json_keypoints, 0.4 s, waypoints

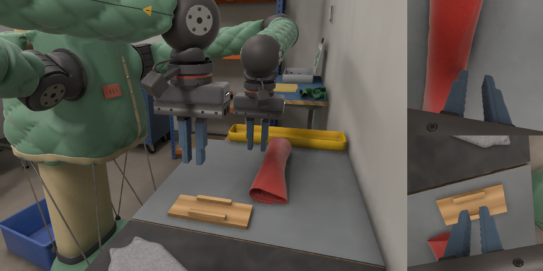R 618 -384 133, 0 0 -100, -99 -10 0, 13. L 661 -136 66, 0 0 -100, -99 -10 0, 20. Base. Camera 824 -785 332, -40 85 -34, 91 42 -2
{"right": {"points": [618.6, -384.2, 253.4, 634.8, -382.4, 133.4, 602.1, -385.8, 133.4]}, "left": {"points": [661.6, -135.4, 186.1, 641.8, -137.6, 66.2, 681.2, -133.5, 66.1]}, "base": [0.0, 0.0, 0.000]}

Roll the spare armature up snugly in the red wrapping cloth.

{"right": {"points": [618.4, -384.3, 253.4, 634.7, -382.5, 133.4, 601.9, -385.9, 133.4]}, "left": {"points": [715.4, -129.9, 179.6, 695.6, -132.1, 59.6, 735.1, -128.1, 59.6]}}
